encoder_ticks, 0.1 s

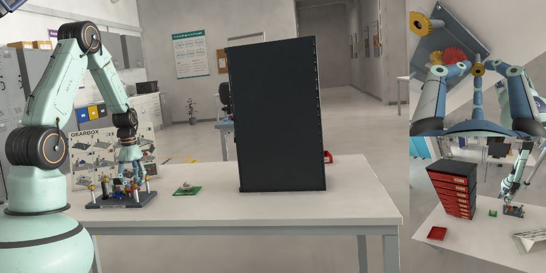R joints -18 22 119 -6 30 165, 374 130 94, 0 0 -100, -79 -61 0, 29, tips 0 -22 146, 19 11 146, -20 12 146. Torso joints 205. Base. Camera -524 -1008 472, 75 64 -16, 63 -77 -12
1843,2297,3399,1975,2389,3931,29,0,-22,146,19,11,146,-20,12,146,205,0,0,2048

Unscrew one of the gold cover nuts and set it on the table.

1843,2297,3399,1975,2389,3930,23,0,-19,146,16,9,145,-16,9,145,205,0,0,2048
